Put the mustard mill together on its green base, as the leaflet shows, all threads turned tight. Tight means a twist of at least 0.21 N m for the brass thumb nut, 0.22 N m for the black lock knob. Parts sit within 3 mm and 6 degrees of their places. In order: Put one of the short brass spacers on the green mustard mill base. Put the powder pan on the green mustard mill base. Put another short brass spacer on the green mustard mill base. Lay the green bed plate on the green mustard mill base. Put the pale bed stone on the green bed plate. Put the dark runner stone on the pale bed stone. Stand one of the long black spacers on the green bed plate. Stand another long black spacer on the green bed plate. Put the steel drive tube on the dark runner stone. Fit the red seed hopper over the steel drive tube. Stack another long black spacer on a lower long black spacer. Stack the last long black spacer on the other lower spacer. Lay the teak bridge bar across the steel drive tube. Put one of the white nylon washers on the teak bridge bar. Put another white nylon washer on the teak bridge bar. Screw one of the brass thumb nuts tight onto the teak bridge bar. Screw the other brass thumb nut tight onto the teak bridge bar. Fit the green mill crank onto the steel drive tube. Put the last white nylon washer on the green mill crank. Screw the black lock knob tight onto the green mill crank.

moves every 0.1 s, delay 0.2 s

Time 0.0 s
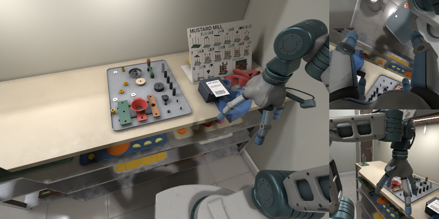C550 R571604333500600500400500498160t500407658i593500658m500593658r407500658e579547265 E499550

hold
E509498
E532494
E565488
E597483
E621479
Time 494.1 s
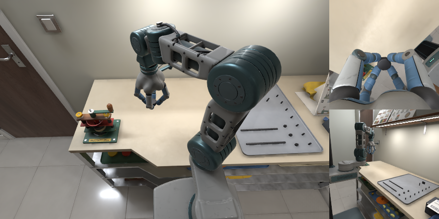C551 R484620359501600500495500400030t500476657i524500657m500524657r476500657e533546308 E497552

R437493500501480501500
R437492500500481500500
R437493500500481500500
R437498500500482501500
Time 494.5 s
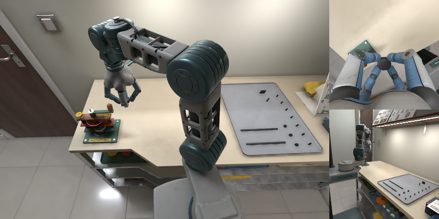C551 R456617359500600500526500404030t500476656i524500657m500524657r476500657e514549316 E497552

R440502500501483501500
R450510501501486501500
R462517501501489501500e470524511
R478521501501493501500e487524515
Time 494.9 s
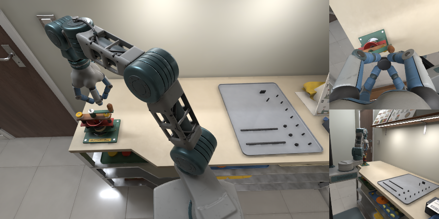C551 R429616359501600499552499414030t500476656i524500657m500524657r476500657e490557322 E497552

R490522502500496501500e497522515
R498515501e502513508
R500506500500500501500
Rt500506498i490500496m500489495r510500496
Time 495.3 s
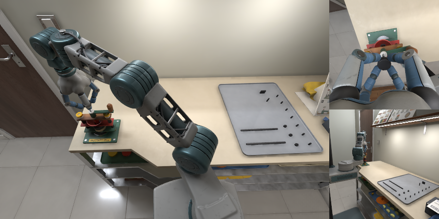C551 R417624359501600500562499422030t500476656i524500657m500524657r476500657e481569327 E497552

hold
hold
hold
R501502500
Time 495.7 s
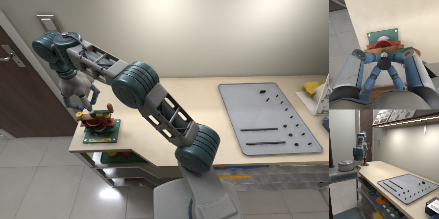C551 R417625359500600500562500422030t500476657i524500657m500525657r475500657e481569328 E497552

R501504500
R500505500
R500505500
R500505500
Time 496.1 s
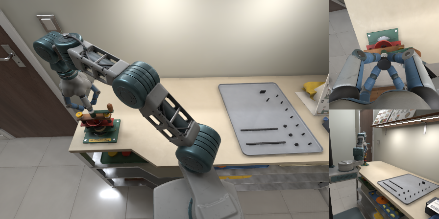C551 R417626359500600500562500422030t500476657i524500657m500525657r475500657e482569328 E497552

R501506500
R501504500
hold
hold
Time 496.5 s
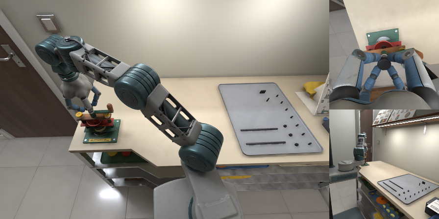C551 R417628359500600500562500422030t500476657i524500657m500525657r475500657e482572329 E497552

R500501500
R500503500500504500500m500488495r512500495
R500502500500522500500e500504502
R501501500500543500500t500507497i488500495m500487494r513500494
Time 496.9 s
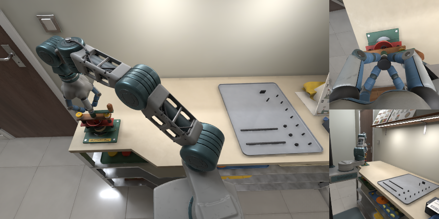C551 R417629359500600500561500421030t500476657i524500657m500525657r475500657e482572329 E497552

R500501500500553500500t500509496i486500494m500485493r515500493
R500501500500555500500t500510496i485500493m500483492r516500492e497489492
R500501500500555500500i484500493m500482492r517500492e498485492
R501501500500555500500
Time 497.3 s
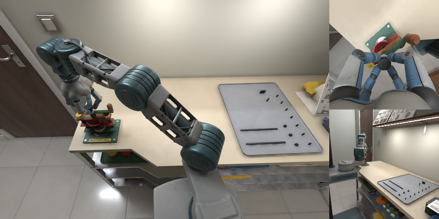C551 R417629359500600500504500400030t500476657i524500657m500524657r476500657e482572329 E497552

R501501500500555500500
R500501500500555500500
R500501500500555500500
R500501500499555500500e500496500
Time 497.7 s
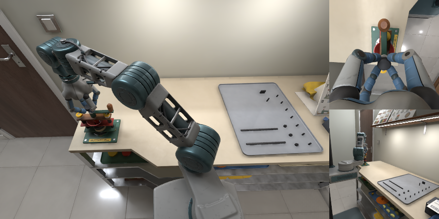C551 R417629359500600500429500429029t500476657i524500657m500524657r476500657e482568326 E497552

R501501500499555500500
R500501500500554500500
R500501500500554500500
R501501500500555500500
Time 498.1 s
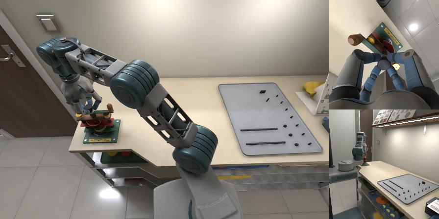C551 R417629359500600500400500503029t500476657i524500657m500524657r476500657e482566326 E497552

R500501500500555500500
R500501500500555500500
R501501500500555500500
R501501500500554500500
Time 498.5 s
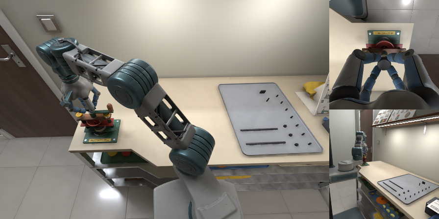C551 R417630359500600500434500575029t500476657i524500657m500524657r476500657e481564324 E497552

R501501500499554500500
R501501500499555500500
R501501500500555500500e499499499
R501501500500555500500
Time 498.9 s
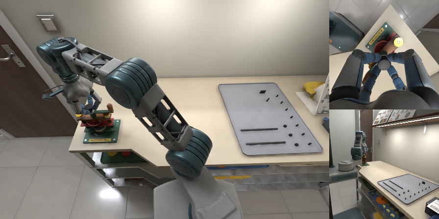C551 R417630359500600500509500600029t500476657i524500657m500524657r476500657e480563323 E497552

R501501500500555500500
R501501500500555500500
R501501500500555500500
R501501500500555500500
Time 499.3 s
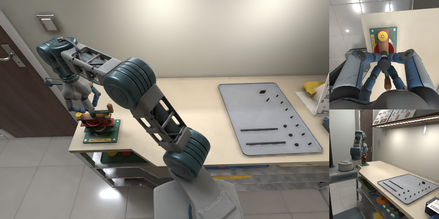C551 R417630359500600500579500561029t500476657i524500657m500524657r476500657e480562322 E497552

R501501500500554499500
R501501500500551500500
R501501500500532500500
R501501500500512500500
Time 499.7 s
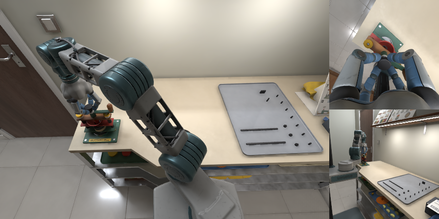C551 R417630359500600500599500485029t500476657i524500657m500524657r476500657e478561320 E497552

hold
hold
R501498500t500508497i488500495m500487495r513500495
R501496500500495500500t500503499i496500498m500496498r504500498
R501496500500476500500t500499500i501500500m500501500r499500500
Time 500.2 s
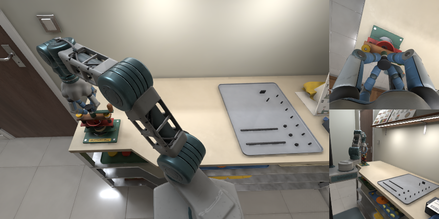C551 R417630359500600500594501465029t500476657i524500657m500524657r476500657e478561319 E497552

R501496500500456500500t500497500i503500500m500503500r497500500
R501497500500446500500t500497500i503500500m500503500r497500500
R500500500500444500500i503500500
R500500500500444500500t500498500m500502500r498500500
